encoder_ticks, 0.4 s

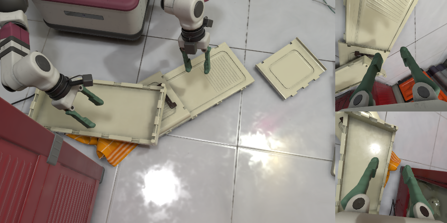R joints 70 -8 31 -148 74 -68, 570 134 213, 16 52 -84, 99 -5 15, 60. L joints -8 48 137 30 -103 18, 353 417 173, 35 24 -91, 11 95 29, 45. Torso joints 18. Camera 805 393 1003, -33 -5 -94, -16 99 0
2841,1962,2401,370,2895,1274,60,1962,2599,3610,2393,881,2252,45,18

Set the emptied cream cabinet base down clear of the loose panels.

2841,1962,2401,370,2895,1273,60,2050,2437,3566,2392,928,2240,45,18
